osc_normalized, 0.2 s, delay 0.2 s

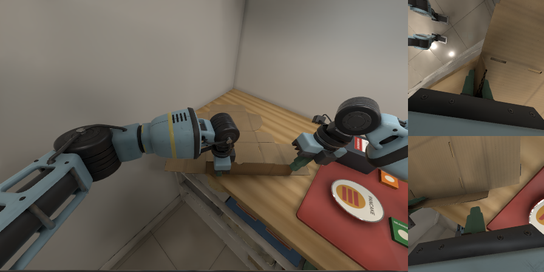R 447 -289 93, 2 22 -97, -2 -97 -22, 0. L 478 -54 15, 0 -1 -100, 100 2 0, 10. Base. Head 0 45. Camera 179 1 495, 71 0 -71, 0 -100 0

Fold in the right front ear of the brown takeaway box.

[0.205, 0.033, -0.039, 0.089, -0.001, -0.001, 1.00, 0.000, 0.000, 0.000, 0.000, 0.000, 0.000, 0.88, 0.000, 0.000, 0.000, 0.000, 0.000]
